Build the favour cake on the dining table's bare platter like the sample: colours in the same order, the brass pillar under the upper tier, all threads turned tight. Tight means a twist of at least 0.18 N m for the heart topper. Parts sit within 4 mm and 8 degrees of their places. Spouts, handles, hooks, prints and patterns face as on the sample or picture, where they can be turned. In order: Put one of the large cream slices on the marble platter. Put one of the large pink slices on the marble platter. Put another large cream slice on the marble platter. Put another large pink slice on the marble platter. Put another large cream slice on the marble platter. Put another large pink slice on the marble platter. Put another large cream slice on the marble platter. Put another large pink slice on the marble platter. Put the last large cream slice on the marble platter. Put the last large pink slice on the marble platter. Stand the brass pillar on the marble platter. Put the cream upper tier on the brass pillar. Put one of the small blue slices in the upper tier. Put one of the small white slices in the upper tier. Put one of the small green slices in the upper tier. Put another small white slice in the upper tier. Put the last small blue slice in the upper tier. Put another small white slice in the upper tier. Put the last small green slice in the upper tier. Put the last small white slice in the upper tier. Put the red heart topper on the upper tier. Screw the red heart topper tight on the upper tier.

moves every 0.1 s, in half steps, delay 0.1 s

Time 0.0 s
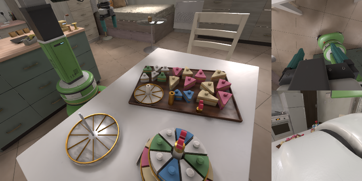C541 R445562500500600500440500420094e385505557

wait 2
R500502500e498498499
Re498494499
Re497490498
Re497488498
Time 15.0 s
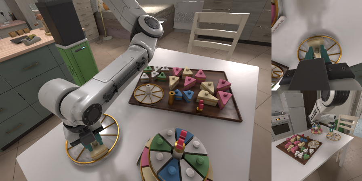C541 R452603302500600500415500447026e503535366

R502474501e511484495
R507452504500498500500e518476495
R516438508500496500500e527474503
R543438521500486500500
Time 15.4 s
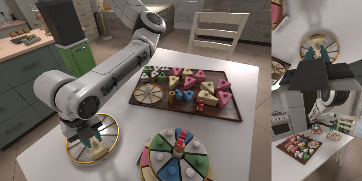C541 R453596303500600500416500446026e505532366

R574452537500476500508
R592472546500470500500
R596488551500468500500e556504578
R598500551501468498500e551504579
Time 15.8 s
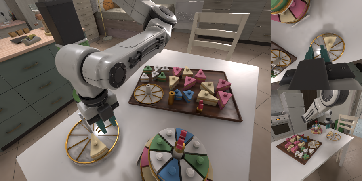C541 R468587311500600499427499432031e516530376

R600504552503468499500e544506582
R598506551502468501500e539508583
R598504551500468500500e533506584
R598506551500468500500e528504581
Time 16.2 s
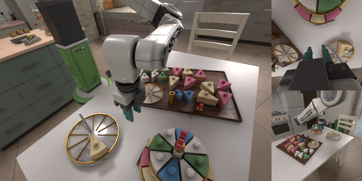C541 R490588321500600500445500417034e526532393

R598506551500468500500
R600504549501468498500
R600504549501468498500
R598506551500466500500e511496567
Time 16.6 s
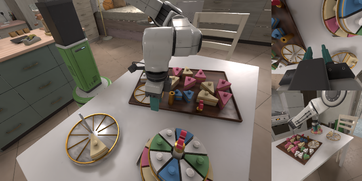C541 R511589332500600500466500406034e531533410

R598506551500466500500
R598504551500468500500
R598504548500468500500
R600504549501468498500e505490544
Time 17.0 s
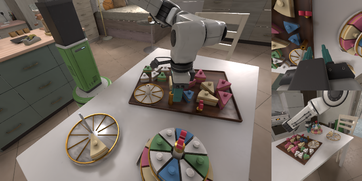C541 R532591343500600500490500401034e532533424

R598506551501468498500e506488538
R598504551500468500500e504490534
R598504551500468500500e503492528
R600504549500468500500e503490521
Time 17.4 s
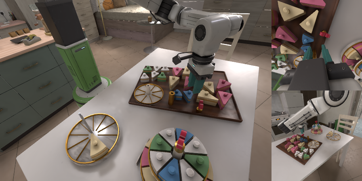C541 R556592355500600500517500401034e533530434

R600506549500468500500e505488515
R598506551501468498500e506486509
R598504551501468498500e508484503
R597506549501468498500e511480495
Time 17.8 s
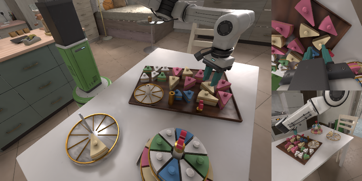C541 R577593365499600500540500408034e535527436

R595508548498468499500
R585512542498472499500
R571516535501478498500
R547518524501484498500
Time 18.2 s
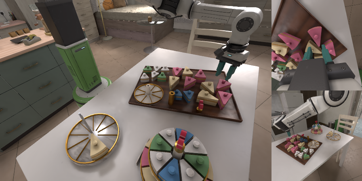C541 R593595374499600500556500417034e536525433

R526516512
R509510504
hold
R500498500500498500500
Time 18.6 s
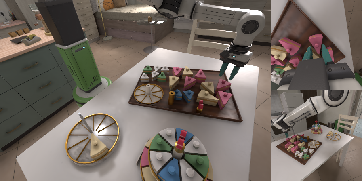C541 R599598376500600500561500420034e537524430

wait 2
R498500499
hold
R498500499
R499500497
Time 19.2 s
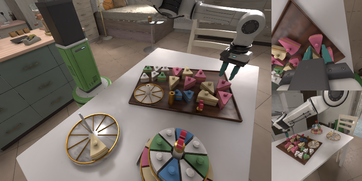C541 R599598376500600500561500421034e537524429

hold
hold
hold
R499512502
R499528502
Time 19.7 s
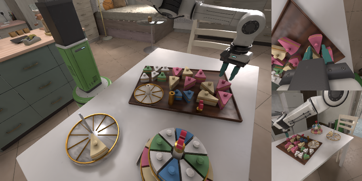C541 R599598376500600500561500421034e537524429

R499536502
R501534503501500498479
R499524502
R498514499
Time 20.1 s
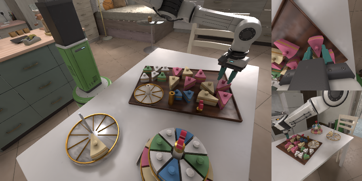C541 R598605376500600500561500421034e536526427

hold
hold
hold
R500498500500500500495
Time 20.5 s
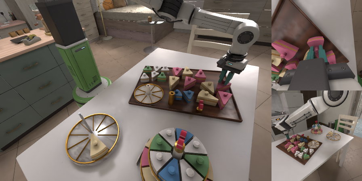C541 R598607376500600500561500421017e536527426

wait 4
R501498503
hold
hold
hold
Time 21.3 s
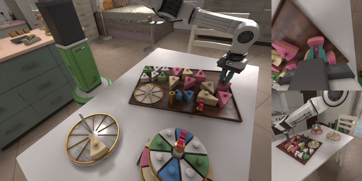C541 R599607377500600500561500421016e536527426

R500488500
R500474500
R500450500
R495430497499502502500e510474528
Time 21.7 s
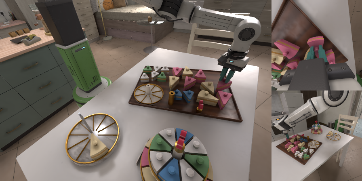C541 R599603377500600500561500421016e536526427

R477418487499510502500e510472535
R454422472500520500500
R431442459500530500500
R417464452500536500500
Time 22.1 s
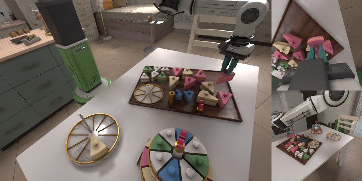C541 R590586371501600500550500414016e538522436

R410484448501538503500
R408492447501538503500e496508495
R409496445500538500500e498506492
R411498446500538500500e498508484
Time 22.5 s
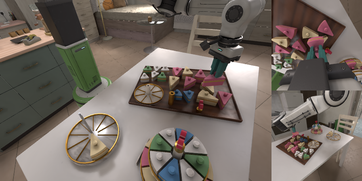C541 R571583360501600500524500403016e537524436

R408500447499538502500e498510477
R408498447499538502500
R408498447500538500500
R411498446500540500500
